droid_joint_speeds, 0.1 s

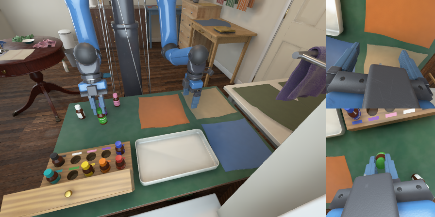R joints -7 6 114 -2 -100 6, 519 -171 138, 34 0 -94, 0 -100 0, 21. L joints 4 13 102 0 -115 -94, 498 244 112, 0 0 -100, -100 0 0, 94. Torso joints 675. Base. Camera 1023 -44 569, -71 21 -67, 25 97 3

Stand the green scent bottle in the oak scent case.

[0.30, 0.39, -0.50, 0.10, 0.12, -0.26, 1.00, 0.00, 0.00, 0.00, 0.00, 0.00, 0.00, 0.00, 0.000, 0.000, 0.000, 0.00]
